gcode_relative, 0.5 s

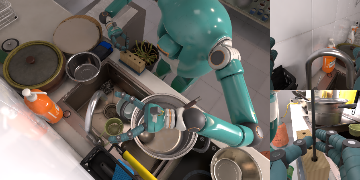R 305 -165 338, -2 99 -10, 100 2 5, 1, tips 0 -11 145, 12 8 146, -12 7 146. L 577 260 651, 82 -57 -7, -57 -82 -3, 126, tips 0 75 145, 12 -74 147, -12 -74 147. Base. Camera 640 433 1228, -25 -34 -91, -85 52 4

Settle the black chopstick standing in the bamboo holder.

T1 G91 G1 X0.2 Y-0.2 Z-7.7 A0.0 B0.0 C0.0 S9.1
T1 M100 (thumb) 0.0 -15.0 4.3
T1 M100 (index) 0.0 11.6 3.1
T1 M100 (middle) 0.0 13.9 4.1
